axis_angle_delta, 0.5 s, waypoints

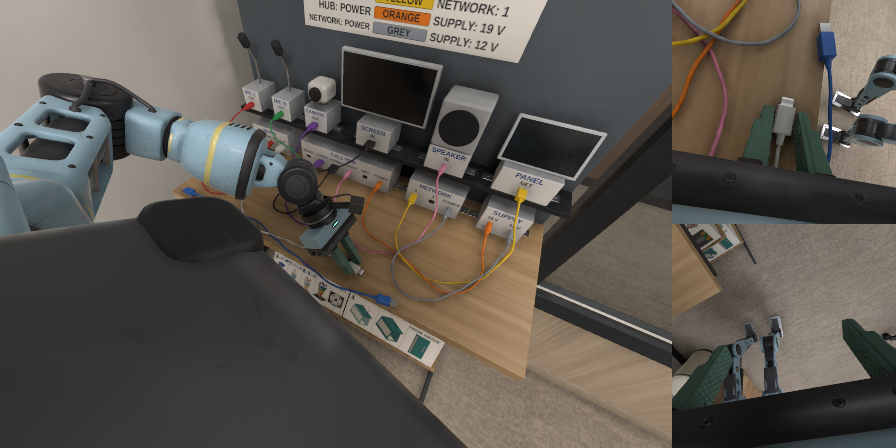R 433 -276 306, 0 0 -100, 0 -100 0, 110. L 415 242 19, 11 -57 -82, -98 -19 1, 21. Base. Head 44 50. Camera 175 54 510, 46 45 -77, 70 -71 0

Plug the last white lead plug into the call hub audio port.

left position: 0.0 0.1 -0.3; rotation: -0.71 -0.71 0.07 0.5; gripper: 0.0
base: 0.0 0.0 0.0
head: -0.1 0.0
